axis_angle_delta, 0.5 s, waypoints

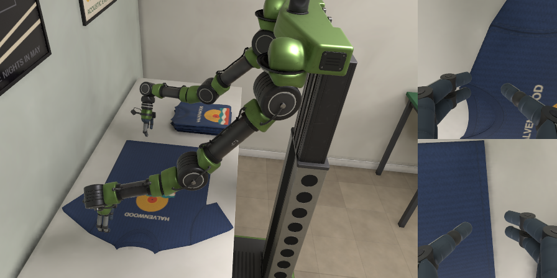R 643 -357 98, 4 -14 -99, 0 -99 14, 43, tips 0 -29 144, 12 31 146, -12 31 146. L 652 268 83, 5 0 -100, -3 -100 0, 39, tips 0 27 144, 12 -29 146, -12 -29 146. Base. Camera 221 1119 1175, 5 -80 -59, -99 -10 5

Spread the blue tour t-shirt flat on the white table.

right position: 0.8 0.0 -2.5; rotation: 0.15 -0.07 -0.99 35.4; gripper: 5.5; thumb: 0.0 -0.8 0.1; index: 0.0 0.5 0.0; middle: 0.0 0.5 0.0
left position: 0.0 0.6 -1.6; rotation: -0.04 0.04 1.00 36.3; gripper: 5.5; thumb: 0.0 1.0 0.2; index: 0.0 -0.7 0.1; middle: 0.0 -0.7 0.1
base: 0.0 0.0 0.0
